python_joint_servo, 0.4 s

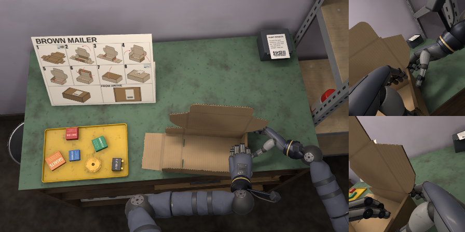R joints 16 30 -19 94 82 -48 20, 548 -105 61, -9 88 -46, 99 10 -2, 92, tips 15 -6 124, 21 100 126, 4 100 125, -12 101 122, -28 100 104. L joints 52 15 -83 116 1 -88 83, 469 -74 82, 28 -17 -94, -94 13 -30, 85, tips 15 3 124, 21 -97 126, 4 -97 125, -13 -97 122, -27 -96 106. Torso joints 680. Base. Camera 213 201 1266, 36 -3 -93, -8 -100 0
right.servo_j([0.275, 0.519, -0.334, 1.640, 1.428, -0.833, 0.354])
right.gripper.move(0.092)
right.move_thumb(0.015, -0.006, 0.124)
right.move_index(0.021, 0.100, 0.126)
right.move_middle(0.004, 0.100, 0.125)
right.move_ring(-0.012, 0.101, 0.122)
right.move_little(-0.028, 0.100, 0.104)
left.servo_j([0.903, 0.269, -1.448, 2.022, 0.017, -1.534, 1.452])
left.gripper.move(0.085)
left.move_thumb(0.015, 0.003, 0.124)
left.move_index(0.021, -0.097, 0.126)
left.move_middle(0.004, -0.097, 0.125)
left.move_ring(-0.013, -0.097, 0.122)
left.move_little(-0.027, -0.096, 0.106)
torso.move(0.680)
base.move(0.000, 0.000, 0.000)

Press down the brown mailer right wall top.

right.servo_j([0.130, 0.527, -0.310, 1.956, 0.748, -0.879, 0.922])
right.gripper.move(0.078)
right.move_thumb(0.016, 0.007, 0.126)
right.move_index(0.021, 0.095, 0.127)
right.move_middle(0.004, 0.097, 0.125)
right.move_ring(-0.012, 0.098, 0.122)
right.move_little(-0.028, 0.098, 0.105)
left.servo_j([1.068, 0.430, -1.407, 2.030, 0.489, -1.314, 1.087])
left.gripper.move(0.096)
left.move_thumb(0.015, 0.012, 0.123)
left.move_index(0.022, -0.106, 0.125)
left.move_middle(0.004, -0.106, 0.125)
left.move_ring(-0.013, -0.106, 0.122)
left.move_little(-0.028, -0.104, 0.102)
